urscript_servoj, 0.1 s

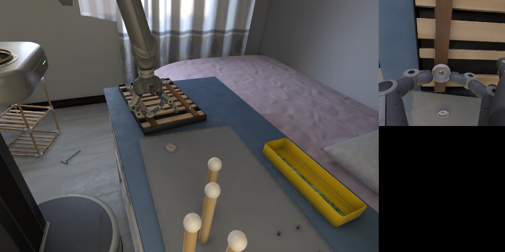R joints -25 45 -4 119 7 15 -5, 489 162 837, 5 1 -100, 97 22 5, 29, tips 0 -28 158, 30 111 167, 0 24 160, -30 111 167. Torso joints 852. Base. Camera 406 -676 1366, 25 78 -57, 96 -25 7
servoj([-0.4343, 0.7918, -0.0733, 2.0816, 0.1176, 0.2623, -0.0810])
rq_move(206)
set_thumb([0.000, -0.028, 0.158])
set_index([0.030, 0.111, 0.167])
set_middle([0.000, 0.024, 0.160])
set_ring([-0.030, 0.111, 0.167])
set_torso([0.852])
set_base([0.000, 0.000, 0.0000])

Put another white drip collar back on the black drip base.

servoj([-0.4321, 0.8047, -0.0704, 2.0773, 0.1212, 0.2509, -0.0786])
rq_move(231)
set_thumb([0.000, -0.026, 0.157])
set_index([0.030, 0.111, 0.168])
set_middle([0.000, 0.021, 0.159])
set_base([0.000, 0.000, -0.0001])
